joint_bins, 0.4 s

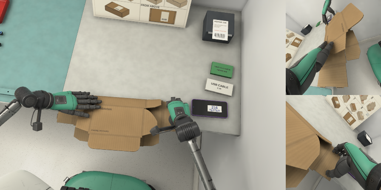R joints 2 43 -17 113 30 -58 16, 446 -237 817, 1 -1 -100, 97 24 1, 71, tips 14 5 124, 21 89 126, 4 92 125, -13 90 122, -28 90 109. L joints 19 47 -35 104 74 -59 -41, 404 144 812, -5 -7 -100, -38 92 -4, 35, tips 55 -104 74, 28 -151 87, 3 -158 96, -18 -145 97, -40 -121 88. Torso joints 306. Base. Camera 148 -140 1829, 34 2 -94, 14 -99 3

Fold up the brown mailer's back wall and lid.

128 128 128 128 128 128 128 147 129 128 129 128 128 128 129 126 128 128 128 128 128 128 128 127 127 126 124 127 132 125 52 128 128 128 127 132 131 129 132 132 128 128 128 128 128 128 128 128 128 128
